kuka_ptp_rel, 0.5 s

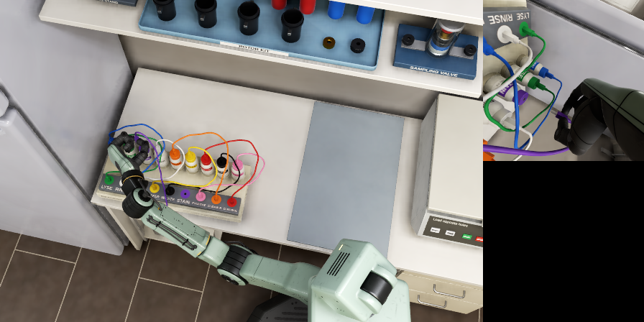R joints -66 41 78 -55 -60 -36, 579 607 989, 93 -30 -23, 31 95 -2, 0, tips 23 42 128, 25 68 130, 8 54 76, -14 52 67. Torso joints 499. Base. Camera -177 210 2530, 41 4 -91, 6 -100 -2

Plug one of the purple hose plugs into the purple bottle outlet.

PTP_REL {A1 1.63, A2 0.09, A3 -3.88, A4 -0.70, A5 3.37, A6 2.65}
SET_thumb({thumb_x -1.3, thumb_y -5.6, thumb_z 4.6})
SET_index({index_x -0.9, index_y 3.6, index_z 3.6})
SET_middle({middle_x 0.0, middle_y 0.5, middle_z -1.6})
